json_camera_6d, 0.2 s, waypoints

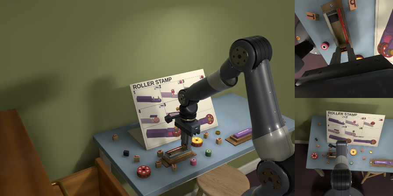R 164 198 1209, 0 91 41, -53 -34 77, 21. Base. Camera 743, 0 -91 -42
{"arm": {"position": [0.164, 0.198, 1.209], "rotation": [-0.848, 0.220, -0.482, -0.530, -0.345, 0.775], "gripper": 0.021}, "base": [0.000, 0.000, 0.000]}

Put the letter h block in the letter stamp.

{"arm": {"position": [0.164, 0.199, 1.210], "rotation": [-0.848, 0.225, -0.480, -0.530, -0.345, 0.774], "gripper": 0.000}, "base": [0.000, 0.000, 0.000]}
